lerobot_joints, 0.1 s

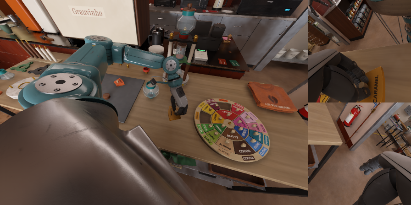R joints -5 49 49 139 55 -108 27, 328 -460 202, 0 0 -100, 94 -34 0, 96, tips 15 -12 123, 21 106 124, 4 106 125. L joints 81 67 -88 116 110 -58 -57, 376 215 93, 0 0 -100, 10 100 0, 7, tips 15 -35 124, 24 -56 125, 7 -58 125. Torso joints 314. Base. Head 52 52. Camera 113 59 523, 39 49 -78, 78 -62 0
{"right_j1.pos": -5.4, "right_j2.pos": 48.6, "right_j3.pos": 48.8, "right_j4.pos": 139.4, "right_j5.pos": 55.2, "right_j6.pos": -108.5, "right_j7.pos": 27.3, "right_grip.pos": 100, "right_thumb_x.pos": 15.1, "right_thumb_y.pos": -12.0, "right_thumb_z.pos": 123.1, "right_index_x.pos": 21.2, "right_index_y.pos": 105.6, "right_index_z.pos": 124.3, "right_middle_x.pos": 4.1, "right_middle_y.pos": 106.3, "right_middle_z.pos": 125.3, "left_j1.pos": 81.0, "left_j2.pos": 67.1, "left_j3.pos": -87.7, "left_j4.pos": 115.8, "left_j5.pos": 109.7, "left_j6.pos": -58.3, "left_j7.pos": -57.0, "left_grip.pos": 8, "left_thumb_x.pos": 14.9, "left_thumb_y.pos": -34.8, "left_thumb_z.pos": 124.1, "left_index_x.pos": 23.6, "left_index_y.pos": -56.5, "left_index_z.pos": 125.0, "left_middle_x.pos": 6.6, "left_middle_y.pos": -57.8, "left_middle_z.pos": 125.1, "t1.pos": 313.6, "forward.pos": 0.0, "left.pos": 0.0, "turn_left.pos": 0.0, "pan.pos": 51.7, "tilt.pos": 51.6}

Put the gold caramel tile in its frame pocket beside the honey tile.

{"right_j1.pos": -5.5, "right_j2.pos": 48.4, "right_j3.pos": 48.8, "right_j4.pos": 139.3, "right_j5.pos": 55.1, "right_j6.pos": -108.3, "right_j7.pos": 27.2, "right_grip.pos": 100, "right_thumb_x.pos": 15.0, "right_thumb_y.pos": -12.0, "right_thumb_z.pos": 123.1, "right_index_x.pos": 21.2, "right_index_y.pos": 105.6, "right_index_z.pos": 124.3, "right_middle_x.pos": 4.0, "right_middle_y.pos": 106.3, "right_middle_z.pos": 125.3, "left_j1.pos": 82.2, "left_j2.pos": 51.6, "left_j3.pos": -86.3, "left_j4.pos": 100.6, "left_j5.pos": 112.1, "left_j6.pos": -63.5, "left_j7.pos": -62.5, "left_grip.pos": 0, "left_thumb_x.pos": 15.4, "left_thumb_y.pos": -41.9, "left_thumb_z.pos": 122.1, "left_index_x.pos": 22.8, "left_index_y.pos": -52.9, "left_index_z.pos": 123.7, "left_middle_x.pos": 6.1, "left_middle_y.pos": -55.0, "left_middle_z.pos": 124.0, "t1.pos": 314.7, "forward.pos": -0.1, "left.pos": 0.2, "turn_left.pos": 0.0, "pan.pos": 51.7, "tilt.pos": 51.6}
